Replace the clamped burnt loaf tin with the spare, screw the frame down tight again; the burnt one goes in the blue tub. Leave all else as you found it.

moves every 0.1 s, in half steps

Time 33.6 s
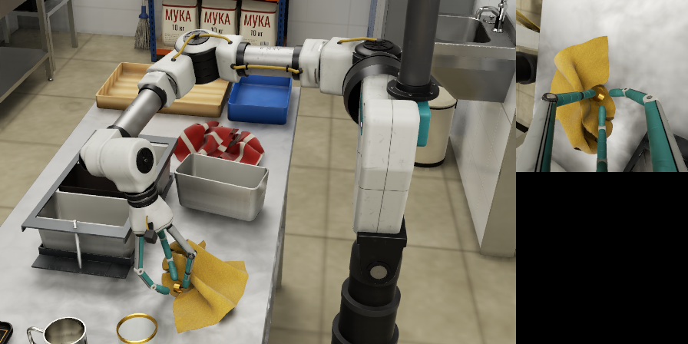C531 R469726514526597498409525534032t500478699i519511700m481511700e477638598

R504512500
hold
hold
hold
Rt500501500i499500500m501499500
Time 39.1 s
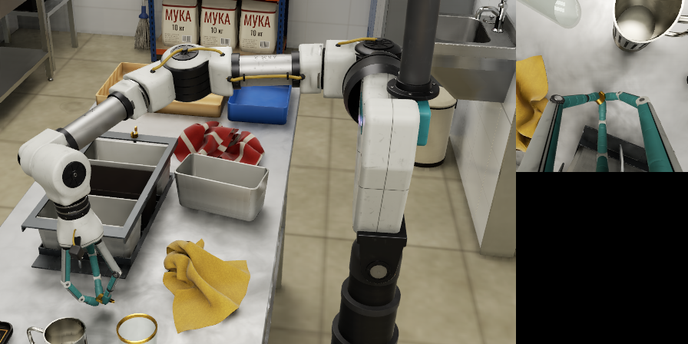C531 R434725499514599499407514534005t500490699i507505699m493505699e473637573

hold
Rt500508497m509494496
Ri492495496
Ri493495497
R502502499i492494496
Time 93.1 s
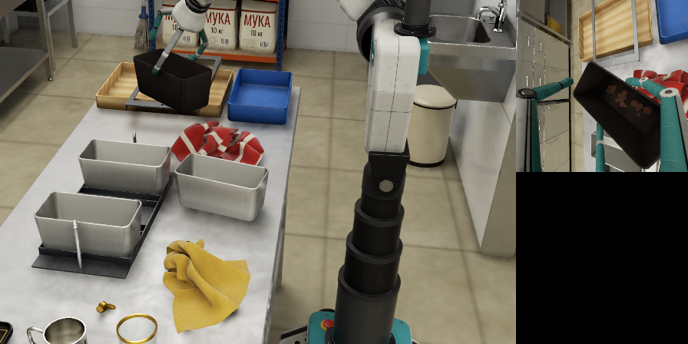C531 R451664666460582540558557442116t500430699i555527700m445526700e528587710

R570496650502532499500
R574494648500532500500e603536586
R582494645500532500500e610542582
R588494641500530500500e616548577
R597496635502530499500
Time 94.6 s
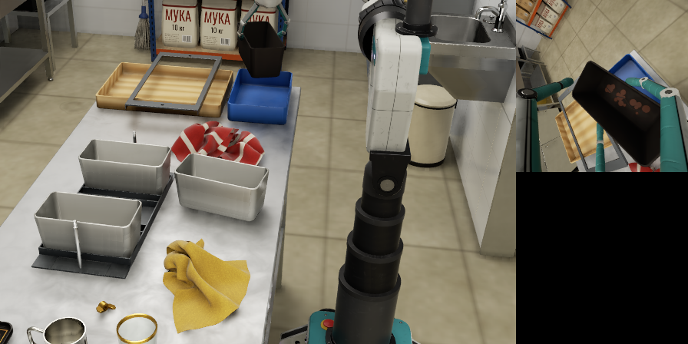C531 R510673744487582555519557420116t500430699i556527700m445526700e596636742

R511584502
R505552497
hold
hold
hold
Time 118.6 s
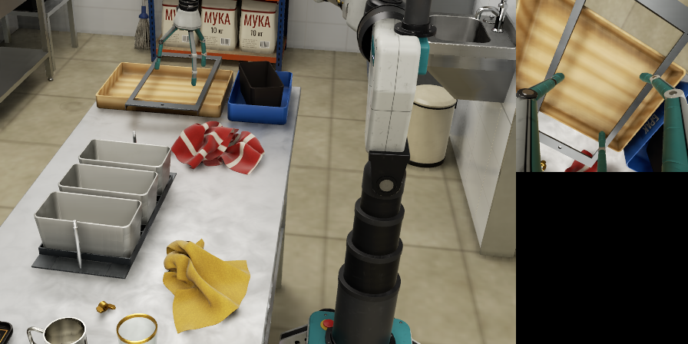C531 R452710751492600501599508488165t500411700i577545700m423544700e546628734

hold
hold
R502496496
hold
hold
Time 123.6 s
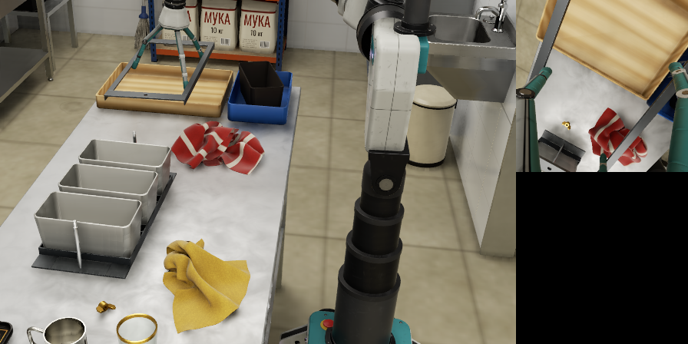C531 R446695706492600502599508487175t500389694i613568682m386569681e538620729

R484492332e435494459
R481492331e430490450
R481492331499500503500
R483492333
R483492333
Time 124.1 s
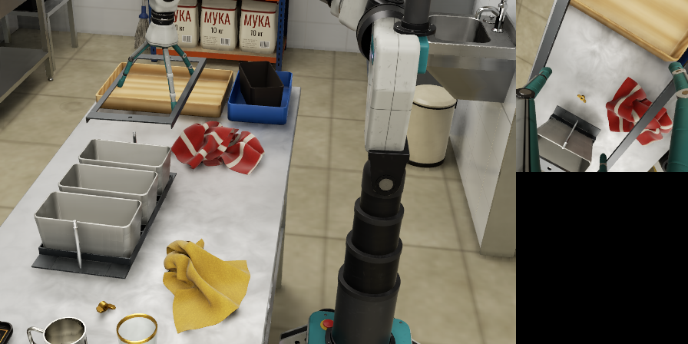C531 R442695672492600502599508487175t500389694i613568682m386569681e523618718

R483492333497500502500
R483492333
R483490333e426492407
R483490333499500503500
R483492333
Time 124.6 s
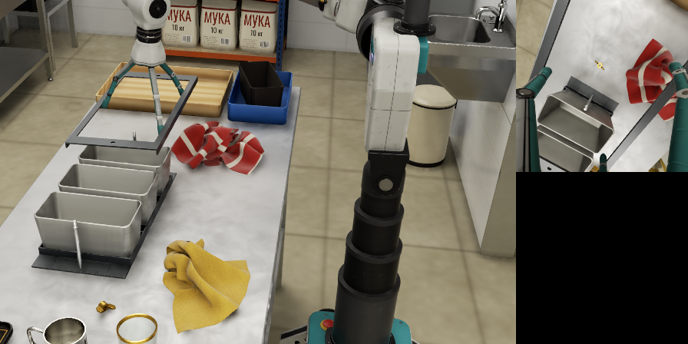C531 R438695638492600501599508486175t500389694i613568682m386569681e507617700

R481492331
R483492333
R483492333
R483492333
R484494334
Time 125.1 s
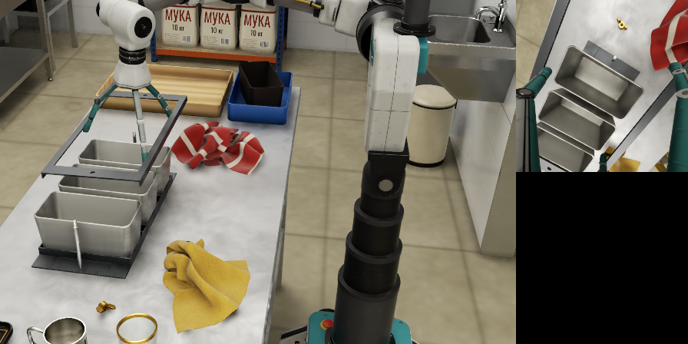C531 R433695604492600502599508486175t500389694i613568682m386569681e494617673

R485498343500500504500
R488506360
R492522403
R496536446498500504500
R500532481
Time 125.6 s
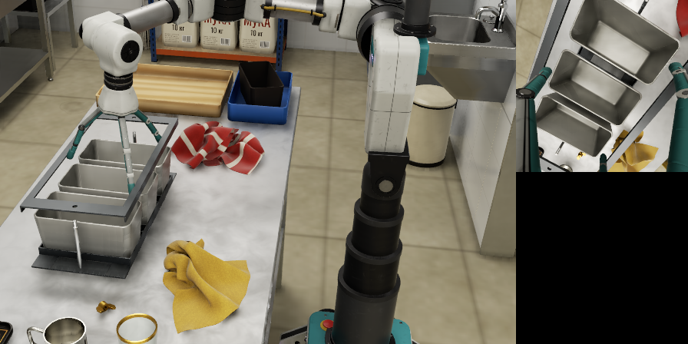C531 R430699579491600502599509486175t500389694i613568682m386569681e490620650

hold
hold
hold
R503494498
hold
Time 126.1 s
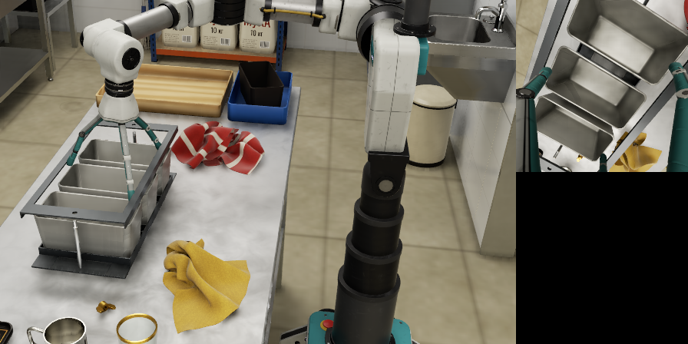C531 R430701579491600501599509486175t500389694i613568682m386569681e489622650

hold
hold
R501494497
R501496497501502502500
hold
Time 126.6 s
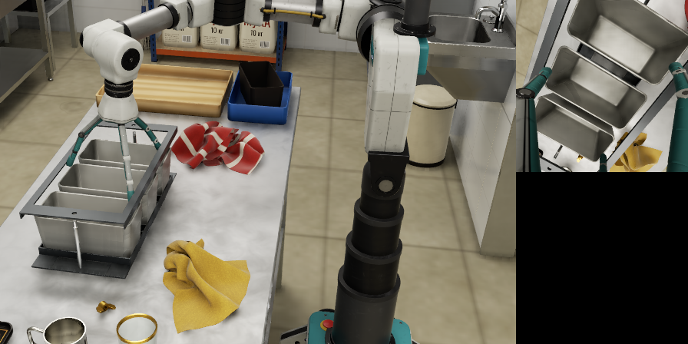C531 R430702579491600501599509486175t500389694i613568682m386569681e489622650

hold
hold
hold
hold
hold
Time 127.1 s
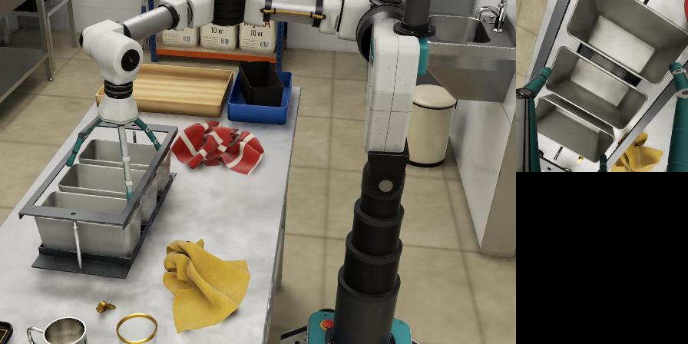C531 R430702578491600501598509485175t500389694i613568682m386569681e489622650

R503494501
R503498501
R504504502500500504500
R503506501
R503506501
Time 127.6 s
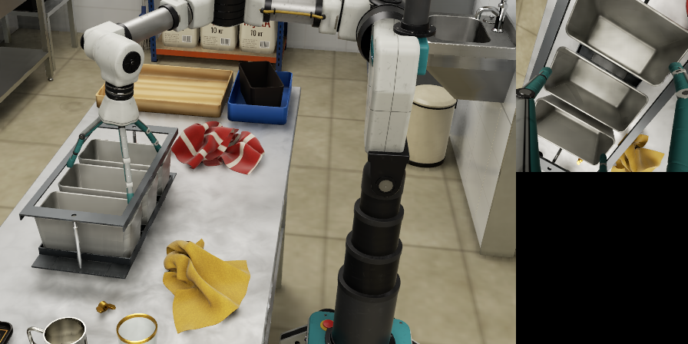C531 R430703579490599501598510485175t500389694i613568682m386569681e489623650

R502506499
R503506498
R503504498
R503502498
R503500498
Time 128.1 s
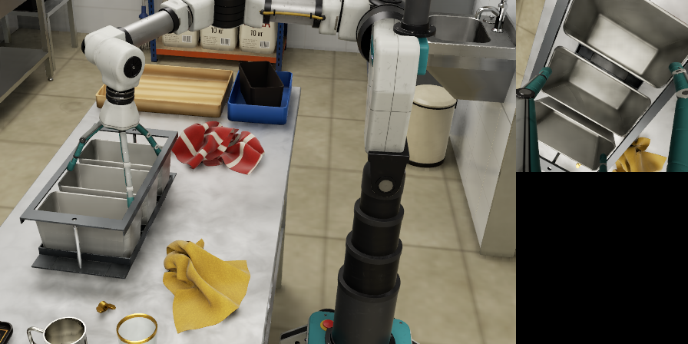C531 R430706579489599502598511485175t500389694i613568682m386569681e489624650

hold
hold
hold
R502500496
R498504494
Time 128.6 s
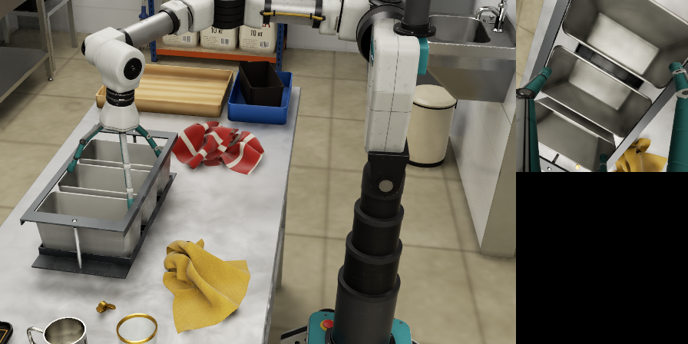C531 R430707579489599502598511485175t500389694i613568682m386569681e489624650

R497508492
R497508492
R498510494
R500508496
R503506498
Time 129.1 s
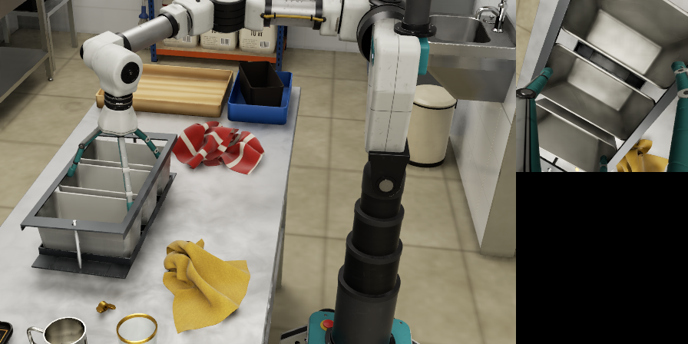C531 R429709579491600501598510485175t500391695i616570680m384571679e489626649

R507502500
R509500503
R512498504
R510494501
R508492497
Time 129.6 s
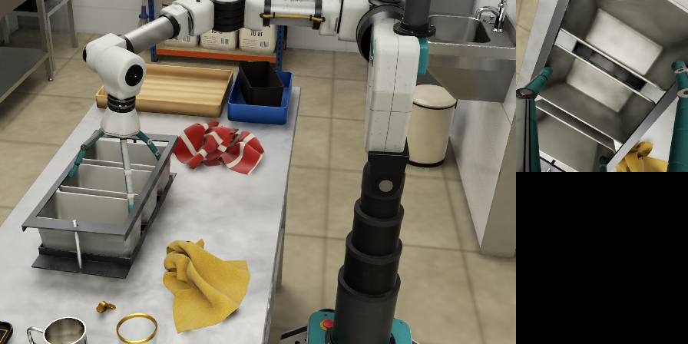C531 R430710579489599501598511485175t500390694i616570680m383570679e489626651

R507492493
R506492491
R503492493
R501492497
R499492503
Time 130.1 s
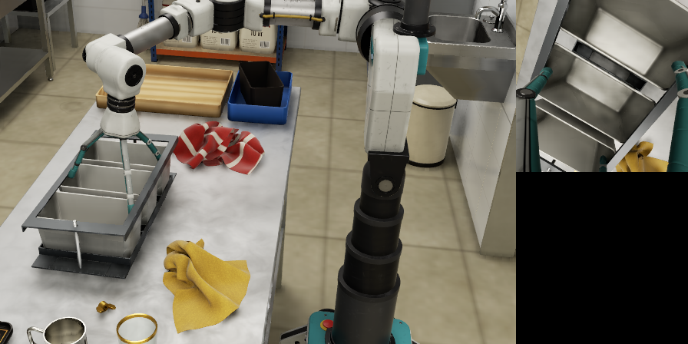C531 R430710579489599501598511485175t500390694i616570679m383571679e489626650

R499492506
R499492503
R503494498
hold
R505494497
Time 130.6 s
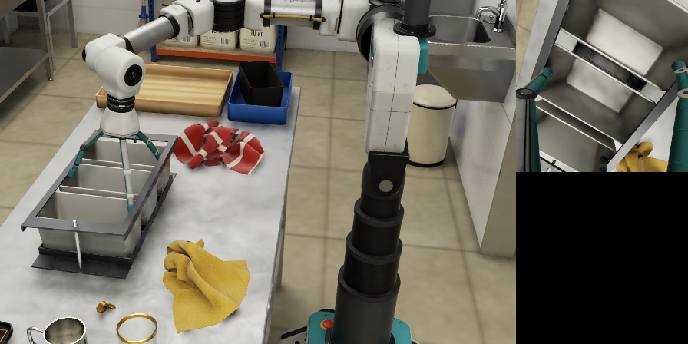C531 R430710579489599501598511485175t500390694i616570679m383571679e489626650

hold
hold
R503492498
hold
hold
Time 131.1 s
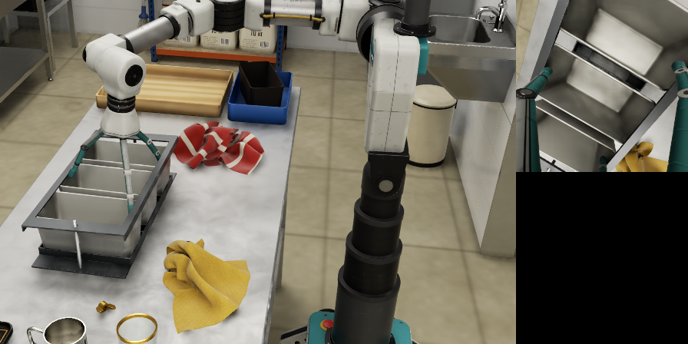C531 R430710579489599501598511485175t500390694i616570679m383571679e489626650

R506496494
R508498490
hold
hold
R505496497
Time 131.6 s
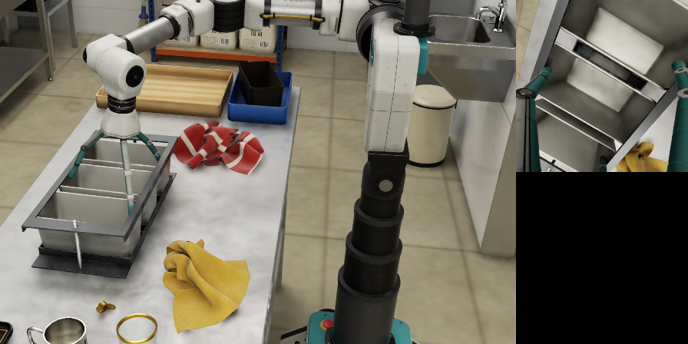C531 R430710578488599501598512485175t500390694i616569680m383570679e489626650

R501496502
R499496506
R497496507
R496496505
R497496499
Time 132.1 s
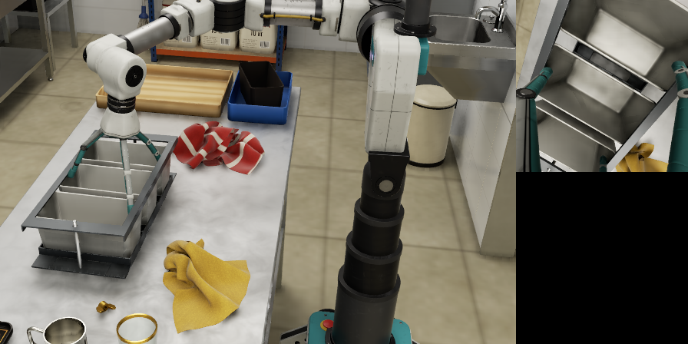C531 R429711579488599501598512485175t500390694i616570679m383571679e489626650

R498496494
R499496491
R501496494501500497500
R506496498
R509496503
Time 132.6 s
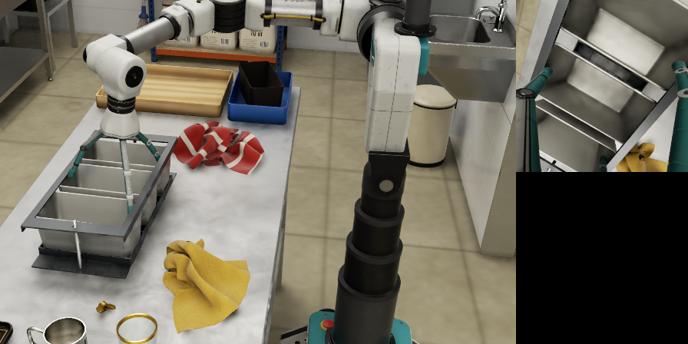C531 R429711579488599501598512485175t500390694i616570679m383571679e489626650

R512496504
R508496502
R503494498
R501494497
hold
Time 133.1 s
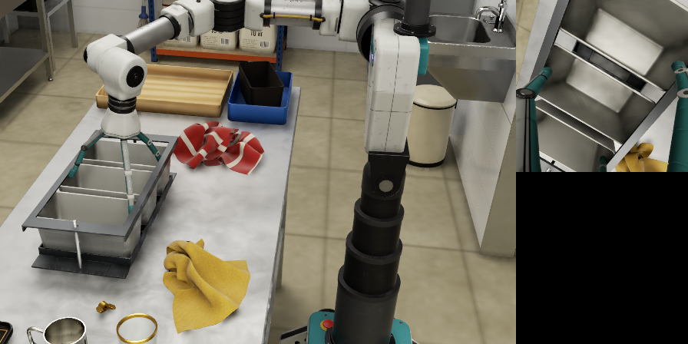C531 R430711579488599501598512485175t500390694i616570680m383570679e489626651

hold
hold
hold
hold
hold
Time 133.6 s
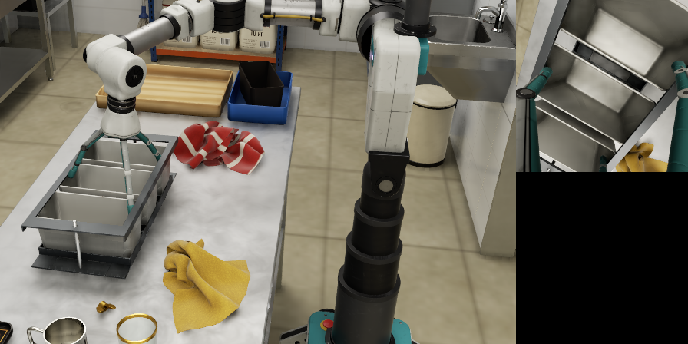C531 R430711579488599501598512485175t500390694i616570680m383570679e489626650

Rt500515505i488490510m509492508
Rt500514504i487490510m510491508
Rt500514505i489490509m508492507
R503504498i496496503m503497502
Rm501499501
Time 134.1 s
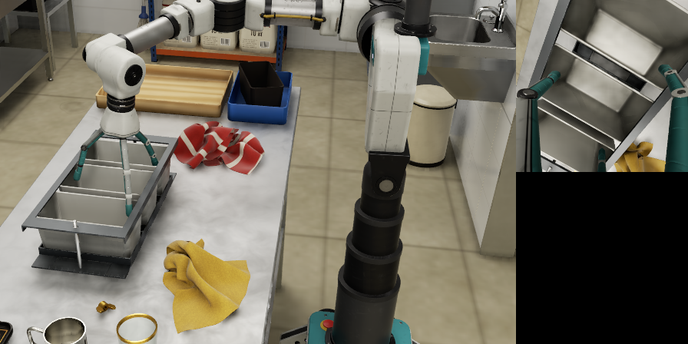C531 R430710579489599502598511485175t500404699i604560689m392562687e489626650

hold
hold
hold
hold
R501488497
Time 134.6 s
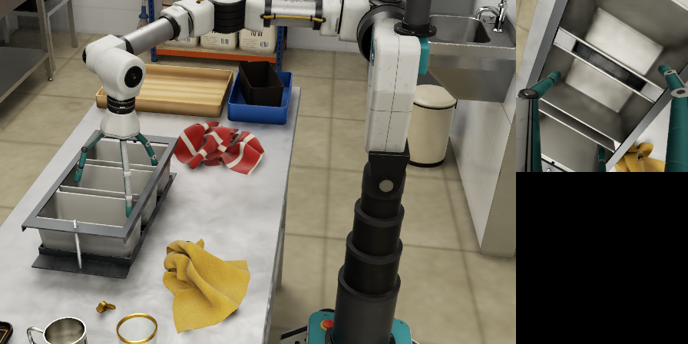C531 R430711579489599502598511485175t500404699i603560689m393561687e489627650

R501476497
R501458497
R503446498
R503440498
R503442498
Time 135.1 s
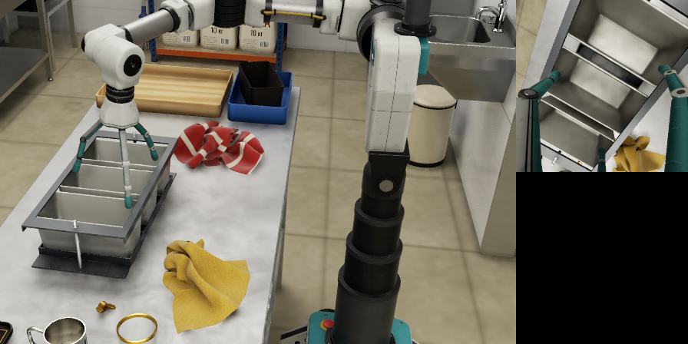C531 R430703579489599502598511485175t500404699i603560689m393561687e489623650

R502458499
hold
hold
hold
hold
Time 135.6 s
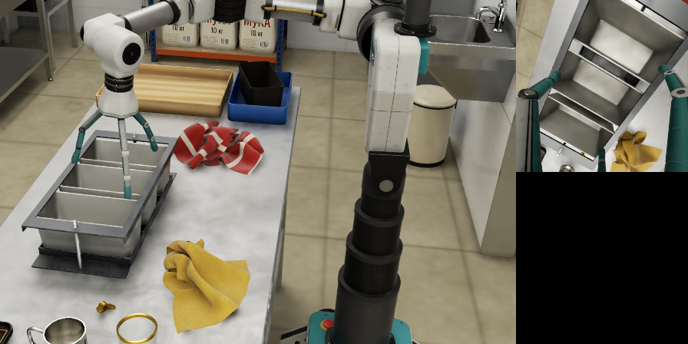C531 R430698579489599502598511485175t500404699i603560689m393561687e490620650

R503470498500506500500t500504500i478487510m526485512
R502446503499512498500t500510500i473484510m531483512
R502436539499522498500t500513500i475486507m527485508
R501446583498528497500t500513501i486492502m514492502
R499464627498534497500t500513500i489494500m511493500
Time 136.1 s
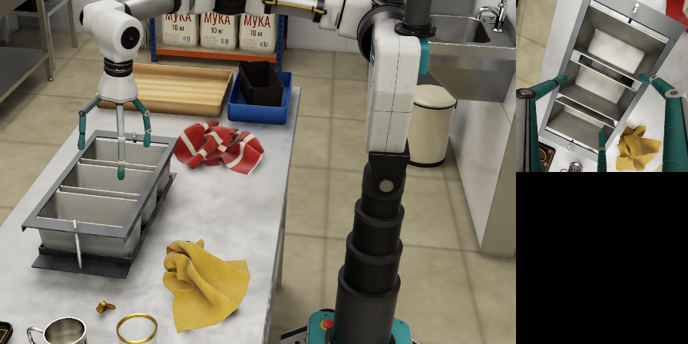C531 R430690584490600502596510476154t500419699i573542700m427543699e490616655

R498482651497534495500t500512500i490494500m511494500e524486618
R498492663497536495500t500511500i490494500m511494500
R499496665497536495500t500512500i490494500m511494500
R500496666497536495500t500512500i490494500m511493500
R500500666497534495500t500512500i490494500m511494500
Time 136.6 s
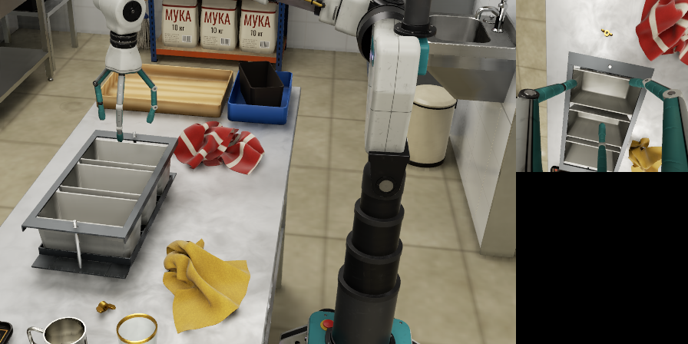C531 R429688617493600501587506452113t500440700i556532699m445532699e497614680

R499506665500536496500t500512500i489494500m511494500
R499518660500536496500t500512500i489494500m511494500
R498554637498538494500t500512500i490494500m511494500
R498592608498540494500t500512500i490494500m510494500
R499622572498538494500t500512500i490494500m510494500
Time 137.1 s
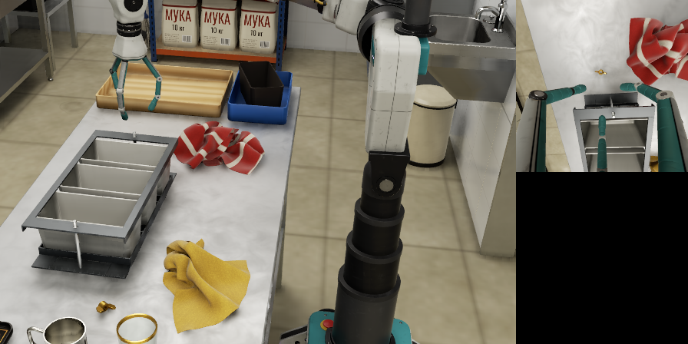C531 R428696648497600500572502431074t500460700i540523699m462522699e504619697

R500630545500534496500t500505500i490494500m510494500
R502614525501526497500t500505500i490494500m509495500
R503588515501520497500t500504500i496498500m504497500
R503554508500512500500t500501500m501499500
Rt500509498i489494498m511493498
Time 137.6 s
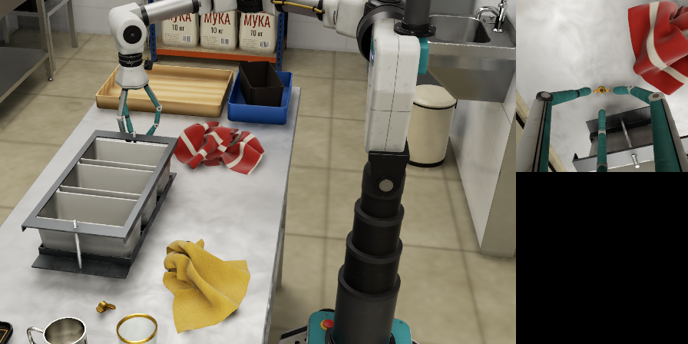C531 R428717655500600500558500419051t500469700i529516700m473516699e504630698

Rt500501500i498499500m501499500
Rt500506499i492496499m507496499
Rt500496501i504502501m495503501
hold
hold
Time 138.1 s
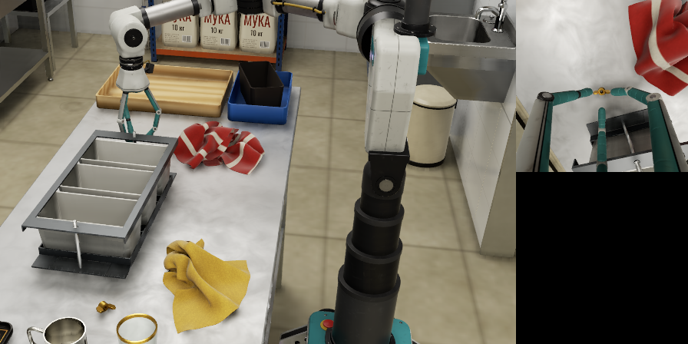C531 R428719655500600500557500418045t500470699i525514699m475514699e505630699

hold
hold
hold
R502520499500492500500
R502540499500486500500
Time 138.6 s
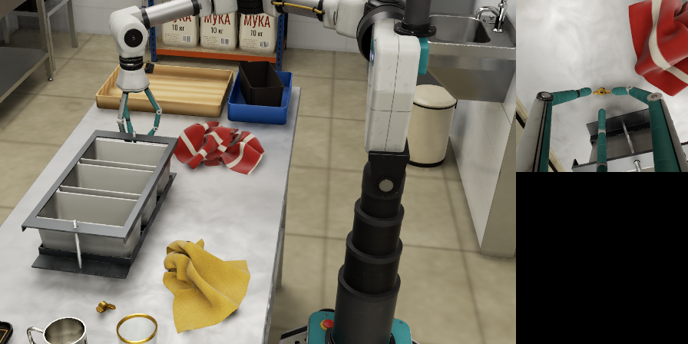C531 R428719655500600500558500419047t500470700i526515700m474515699e505631699

R502556499500486500500
R502556499
R502538499
hold
hold
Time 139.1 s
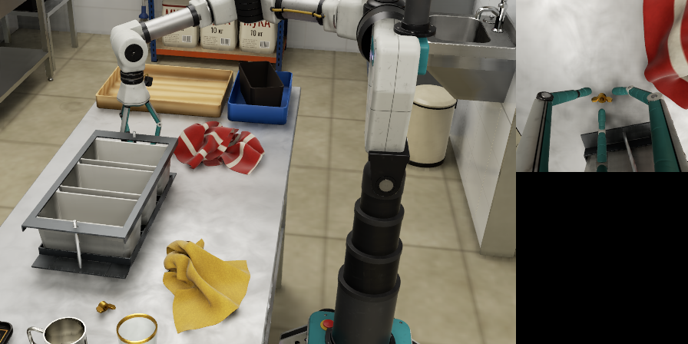C531 R428729655500600500563500422047t500470700i526515700m474515699e504636698

hold
hold
Rt500503500i497499500m502499500
Rt500509500i493496500m507496500
Rt500512500i489494500m510494500
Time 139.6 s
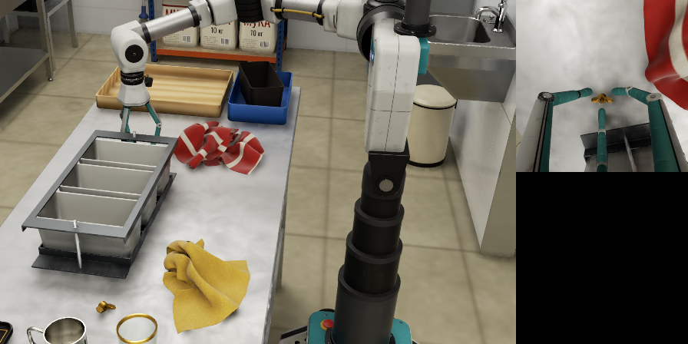C531 R428729655500600500563500422040t500474700i523513700m476513699e504636698

Rt500512500i490494500m510494500
Rt500512500i489494500m510494500
Rt500503499i497498499m503499499
Rt500507498i491495497m509495497
Rt500511496i485491494m515491494
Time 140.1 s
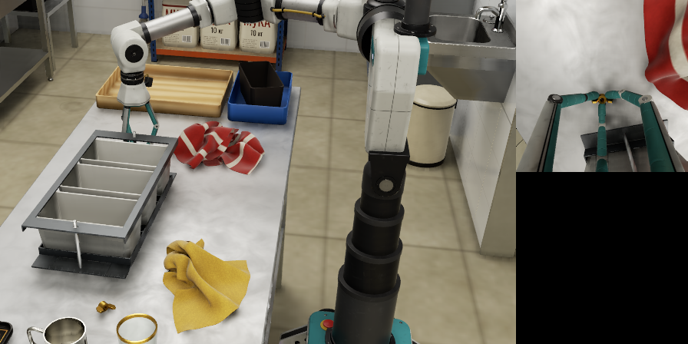C531 R428729655500600500563500422015t500487699i512507699m487507699e504636698

Rt500513495i483491493m517490493
hold
Rt500511496
Ri484490493
hold
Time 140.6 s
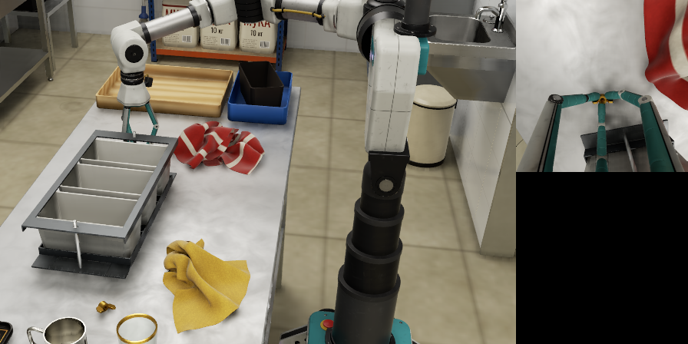C531 R428729655500600500563500422012t500489698i511507699m488506699e504636698

hold
R502472499e496482498
R502442499e499470503
R502402499e502452506
R504374495
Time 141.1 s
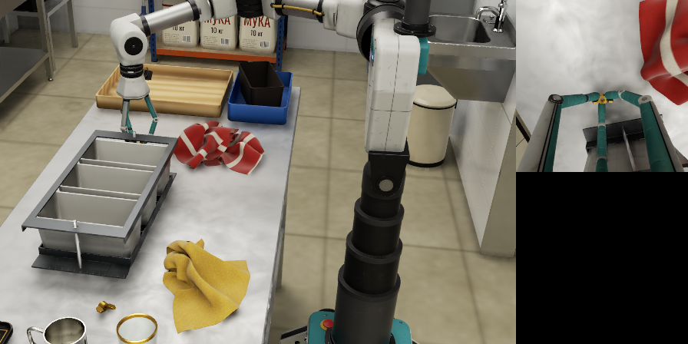C531 R428722655500600500563500422012t500489698i511506699m488506699e504631699

R503352493
R505346485i483491493m517492494
R510366449
R514396410
R520438380
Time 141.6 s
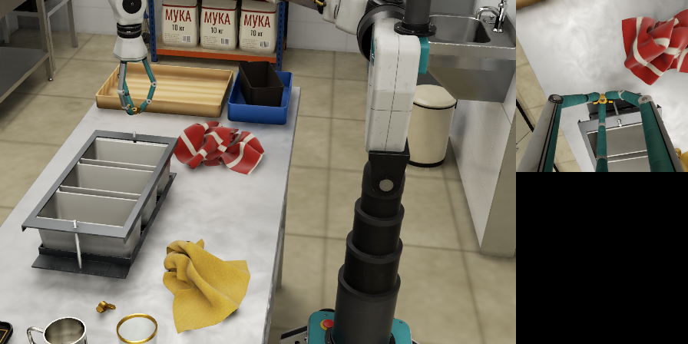C531 R429695649499600499563500422012t500489698i511506699m488507699e504619697

R520474373
R517510397
R512530430
R507530462
R505516482
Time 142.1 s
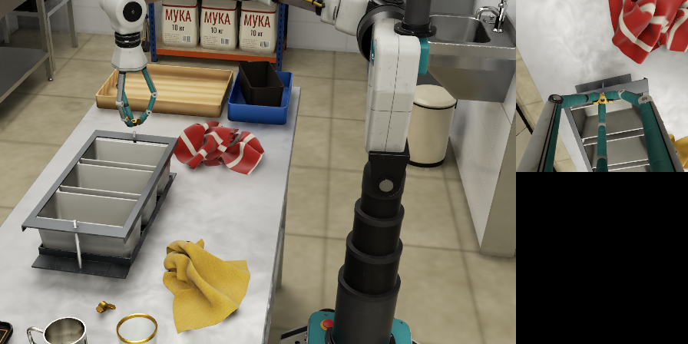C531 R432695630500600500563500422012t500489698i511506699m488507699e500618688

hold
hold
hold
hold
hold
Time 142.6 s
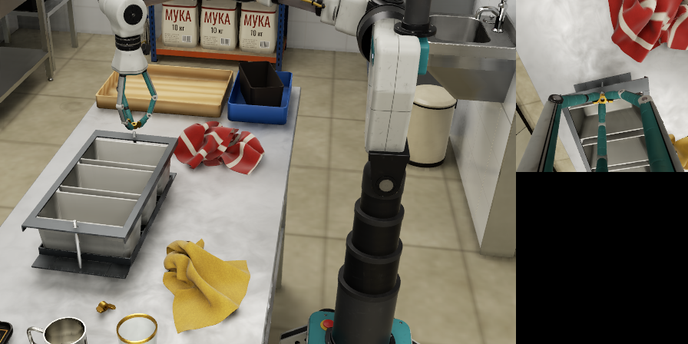C531 R432696629500600500563500422012t500489698i511506699m488507699e499619688

Rt500509497i482492492m517492493
hold
hold
R503500498
R502504496
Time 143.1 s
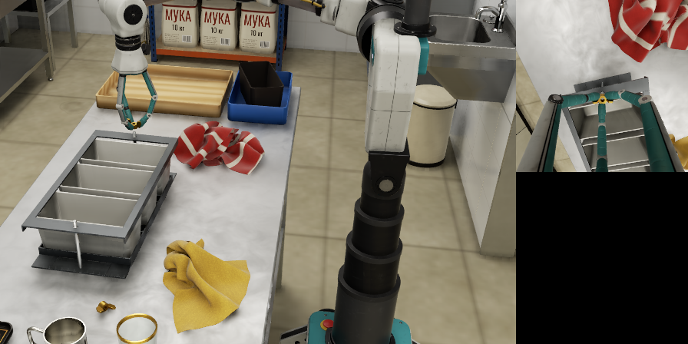C531 R432696630500600500563500422012t500489698i511507699m488507699e499619688

R502508496
R502510496
R502510496
R503510498
R503510498
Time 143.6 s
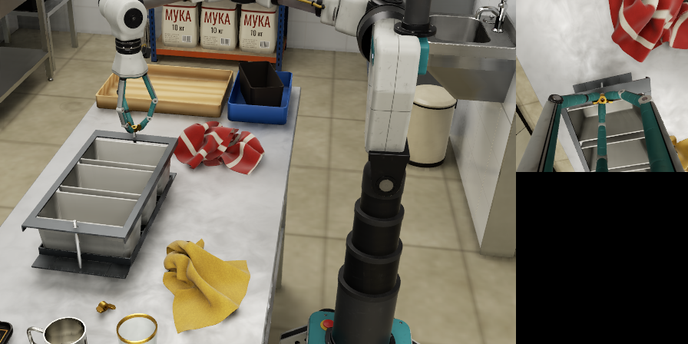C531 R432698629500600500563500422012t500489698i511507699m488507699e499620688

R502510499
R502510499
R502510499
R502508499
R501506497
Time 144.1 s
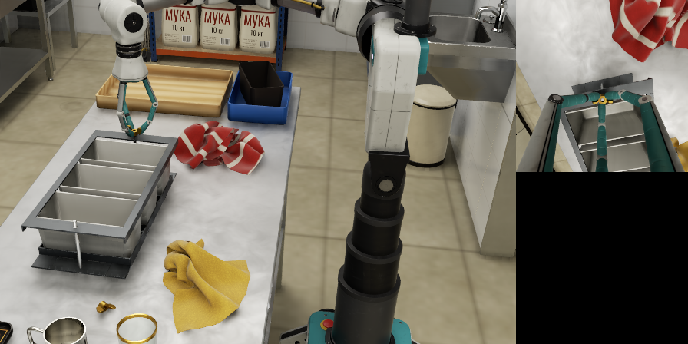C531 R432701629500600500563500422012t500489698i511507699m488506699e499621688

hold
R503496498
hold
hold
Ri483491493m519493492
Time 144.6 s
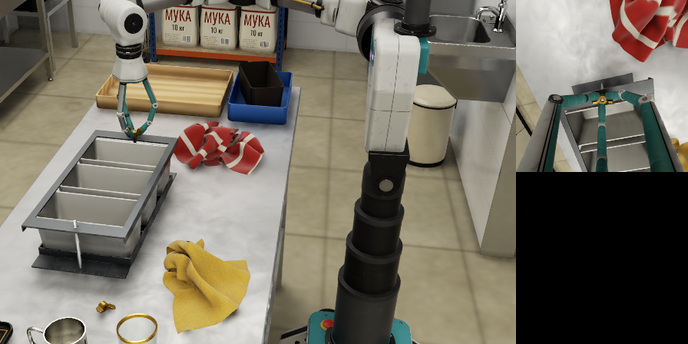C531 R432701629500600500563500422012t500489698i510507698m488506699e499621688

hold
hold
Rt500506499i489494496m512495496
Rt500501499i497499499m503499499
R502496499t500499500i501500500m499500500
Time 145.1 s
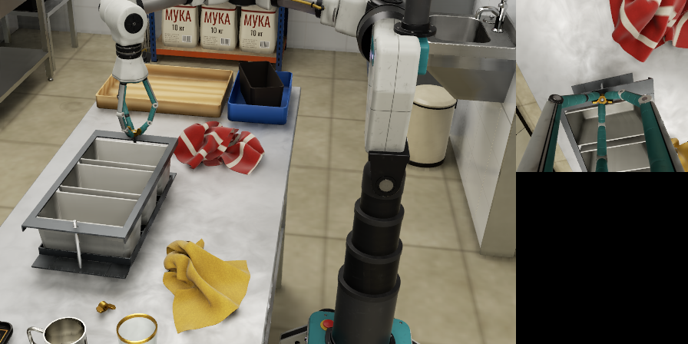C531 R432701629500600500563500422013t500488699i511507699m487507699e499621688

Ri501501500m499501500
Rt500498500i502501500m499501500
Rt500498500i502501500m499501500
Rt500492500i506503500m494503500
Rt500487500i511506500m490506500
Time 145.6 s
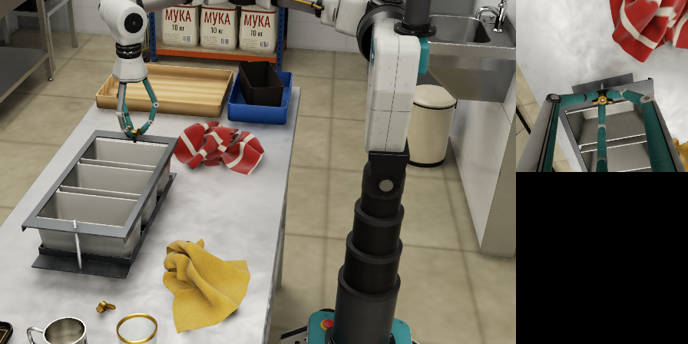C531 R432701629500600500563500422022t500484698i515509699m484509699e499621688

Rt500485501i513507501m488507501
Rt500490501
Rm496503500
Rt500498500
hold
